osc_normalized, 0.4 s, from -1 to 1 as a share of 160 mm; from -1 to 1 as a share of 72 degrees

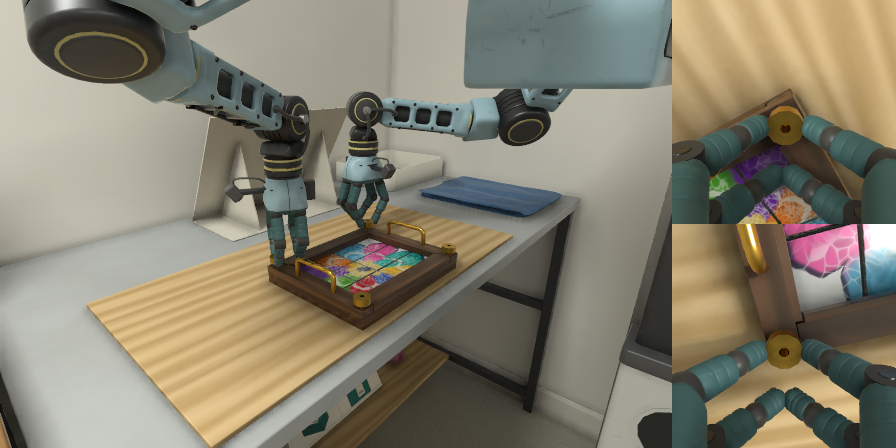R 436 -124 59, 0 1 -100, 22 97 1, 19, tips 18 -17 130, 19 18 131, -19 7 127, -19 -6 127. L 408 105 60, 0 0 -100, 87 -50 0, 19, tips 19 18 130, 19 -17 131, -19 -7 127, -19 6 127. Base. Camera -76 490 332, 65 -68 -34, -72 -69 -1

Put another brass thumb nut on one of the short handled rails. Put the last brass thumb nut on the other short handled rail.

[-0.028, 0.092, 0.002, 0.000, 0.000, 0.680, 0.55, 0.000, -0.039, 0.005, 0.000, 0.053, 0.013, 0.000, 0.033, 0.007, 0.000, -0.029, 0.007, 0.097, -0.005, -0.003, 0.002, 0.001, 0.675, 0.56, 0.001, 0.041, 0.006, 0.000, -0.045, 0.012, 0.000, -0.027, 0.006, 0.000, 0.026, 0.006, 0.000, 0.000, 0.000]
